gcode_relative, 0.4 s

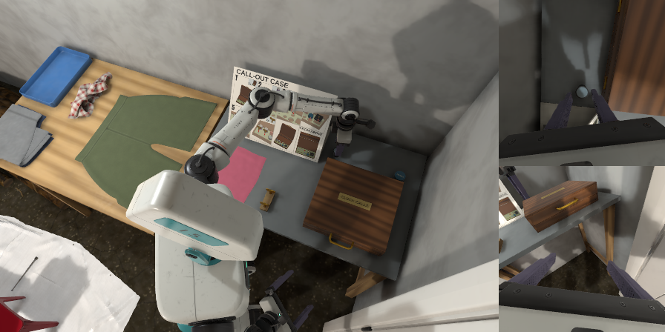R 300 -82 809, 65 51 -56, 36 -86 -37, 128. L 555 428 885, 0 0 -100, -27 -96 0, 48. Base. Camera 207 -227 2114, -1 46 -89, 99 -13 -8

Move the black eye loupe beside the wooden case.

T2 G91 G1 X-0.4 Y-1.3 Z-24.8
